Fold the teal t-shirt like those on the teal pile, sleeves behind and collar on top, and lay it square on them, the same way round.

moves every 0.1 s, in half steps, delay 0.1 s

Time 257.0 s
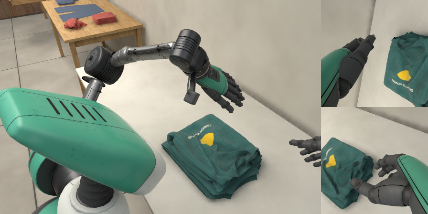C537 R586623359433570525559529575045t568564605i525626612m504621624r485606622l468588607e564629270 L528602394482587546402482496030t556396574i527357597m504346602r482355597l460377585e454587423

Rt485529478i501509492r498527481l494527481
Rt488510494i500505495m500509492r499512489
Rt494503499m500504496r499504495l499505495
R502502504501496497500i500503496r500502497 L497504499497500499500
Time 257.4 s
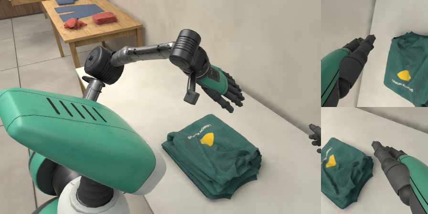C537 R586622359433570525559529575030t557603575i527643598m504653603r483644599l460621587e564629270 L528602394482587546402482496030t556396574i527357597m504346602r482355597l460377585e454587423

R501510508500492494500t499501500 L497514499497498497500
R500516515498486490500 L496526500495496498500
R500522520499484487500 L496534500492496497500
R501524523501480487500t501500500 L493538499491494495500
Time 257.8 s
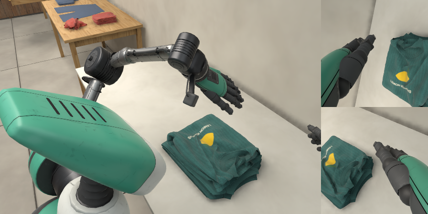C537 R586625361435573520555527579030t556604575i526643597m504653602r483645597l460623585e565629273 L527606393483588543402483495030t556396574i527357597m504346602r482355597l460377585e453589425

R501528523500478485500t501500500i500501498 L492542497491494493500
R500532526499476483500 L492546497491494493500
R501536528500476480500t501500500 L495550498489494494500
R498538531502476480500t499500500 L495554498489494494500e483522522
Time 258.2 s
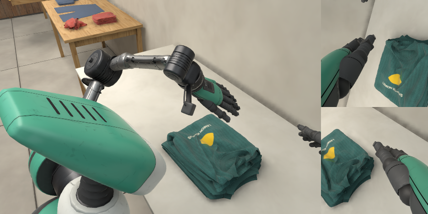C537 R587631366441580511545521587029t557604574i526642599m504653602r483645597l460623585e565631279 L526615393485592537401487492030t556396574i527357597m504346602r482355597l460377585e451594430

R498538531504474479500i501502497 L494558496488494492500
R496540532506474478500t497501500 L492560497489494489500
R496542532506474478500t498501500 L492564497489494489500
R494544533508474477500t498501500 L495564498487494490500
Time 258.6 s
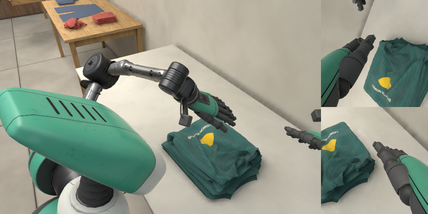C537 R587640372453588504531513594029t555604574i527641600m504654602r483645597l460623585e566633283 L525627392489595529401492489030t556396574i527357597m504346602r482355597l460377585e447600435

R492546534509474479500t501500500e499514509 L497566497487494490500
R491550534510476478500t501500500 L497566497488494488500
R490548532510478478500 L497566497490494487500e479530517
R487548531513478479500t501499500 L498566496490494487500e479530517
